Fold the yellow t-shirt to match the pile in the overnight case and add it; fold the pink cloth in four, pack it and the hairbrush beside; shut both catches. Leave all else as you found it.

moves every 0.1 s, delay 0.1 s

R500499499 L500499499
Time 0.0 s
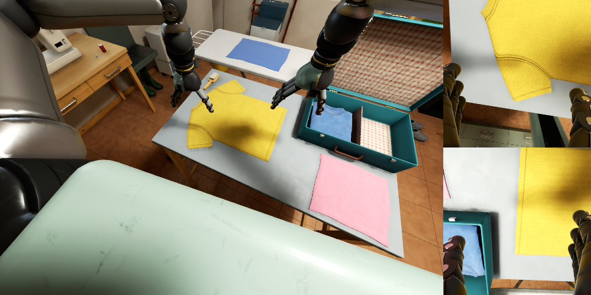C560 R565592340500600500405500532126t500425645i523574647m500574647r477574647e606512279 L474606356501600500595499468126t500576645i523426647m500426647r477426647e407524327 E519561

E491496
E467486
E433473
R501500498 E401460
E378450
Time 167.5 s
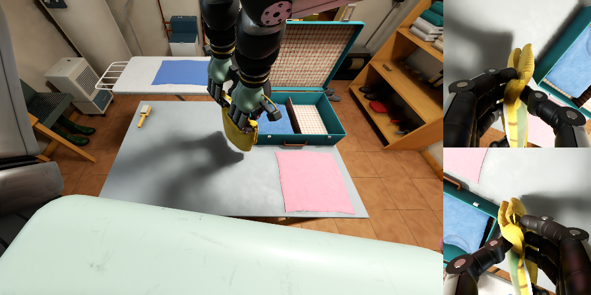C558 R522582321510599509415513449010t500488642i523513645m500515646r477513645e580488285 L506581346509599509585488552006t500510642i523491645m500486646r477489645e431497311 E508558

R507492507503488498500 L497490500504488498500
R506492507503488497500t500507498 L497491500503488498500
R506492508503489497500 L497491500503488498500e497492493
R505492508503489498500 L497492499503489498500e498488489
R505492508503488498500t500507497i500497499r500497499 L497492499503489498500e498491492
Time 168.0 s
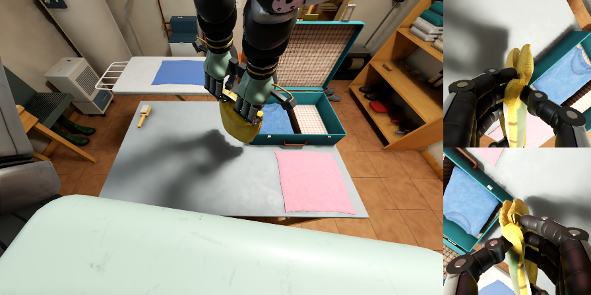C558 R525577326511598517429520432009t500488643i523512645m500515646r477512645e581485281 L504576347510598517570481568006t500510642i523491645m500486646r477489645e428495309 E508558

R506493508504488498500r500496499 L497492499503488498500
R505494509504489498500m500493498 L497492500503488498500
R504494509503489498500e501497495 L498494500503489498500
R504493510503488498500t500508497 L498495499504489498500
R504494510503488498500 L497495499504488498500
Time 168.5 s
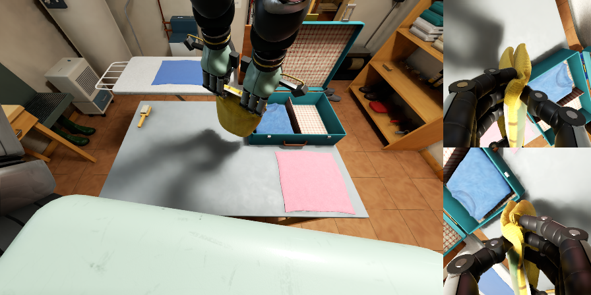C558 R528574332510596525447526420009t500488643i523512645m500515646r477511645e583483278 L503572348510597524553474581006t500510642i523491645m500486646r477489645e427491306 E508558

R504495510503489497500 L497494499503488498500e501493494
R503495510504488497500i500497499 L498495500503488498500e503489490
R502495510504488498500 L498496499503489498500e503491493
R502495510503489498500e507504502 L498496499504489498500e502496497
R502495512503489498500 L498497500504488498500e503498499
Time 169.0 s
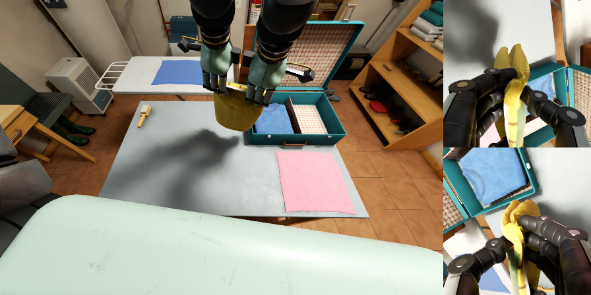C558 R529571338507594533467533412009t500489643i523511645m500515646r477511645e585482276 L502570348507594532534467588006t500510642i523491645m500486646r477489645e427488302 E508558

R502497512503488498500 L498498500503488498500
R502497512503488498500 L498498500503488498500
R501497511503489498500 L499498499503489498500e506495496
R500497510504490498500 L499499499503490498500e507492493
R500498508503491498500 L499499499503491498500
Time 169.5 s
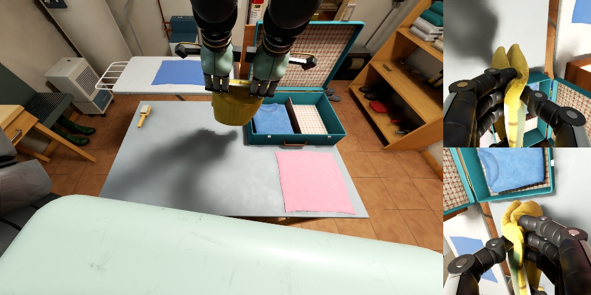C558 R530570345503592539488539409009t500489643i523511645m500515646r477511645e588484276 L501569349503592539512461591006t500510642i523491645m500486646r477489645e429486301 E508558

R500498506502493499500 L499499499502493499500e505497498
R500499505502495499500 L499500500501495499500
Lr500503499
hold
R499499498500500500500
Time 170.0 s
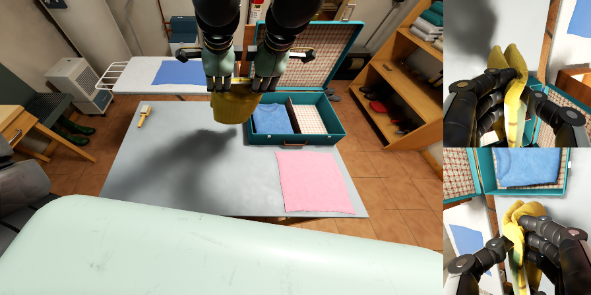C558 R530569349501591542499542409009t500489643i523511645m500515646r477511645e588484277 L500569349501591541501459591006t500510642i523491645m500486646r477489645e431484299 E508558

hold
hold
R500499499
hold
R499499499
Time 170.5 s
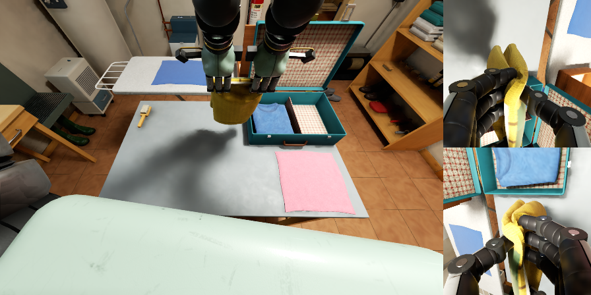C558 R530569349501591542499542409009t500489643i523511645m500515646r477511645e588484277 L500569349501591541501459591006t500510642i523491645m500486646r477489645e431484299 E508558

hold
hold
hold
hold
hold
